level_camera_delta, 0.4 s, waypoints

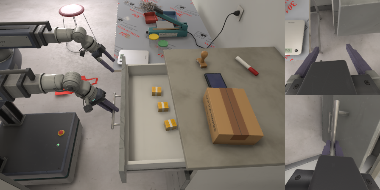R -125 694 495, 58 82 3, 82 -58 4, 12. L -169 695 813, 57 82 3, 5 0 -100, 80. Camera 1486, 0 76 65, 100 -1 0

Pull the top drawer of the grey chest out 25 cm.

R499500500500500500520 L500499500500500500500
